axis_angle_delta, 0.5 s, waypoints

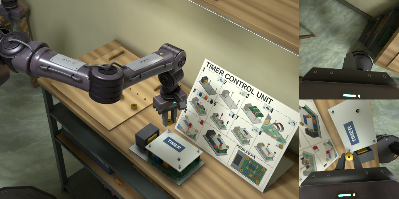R 343 -603 126, 0 0 -100, -83 56 0, 23. L 554 249 135, 0 0 -100, 0 -100 0, 0. Base. Camera -771 -1091 1307, 67 34 -66, 45 -89 0

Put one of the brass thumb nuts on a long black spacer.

right position: -0.1 -0.1 -2.6; rotation: 0.00 -0.03 1.00 8.2; gripper: 0.0
left position: 0.0 0.0 0.0; rotation: -0.97 -0.23 -0.07 0.1; gripper: 0.0
base: 0.0 0.0 0.0
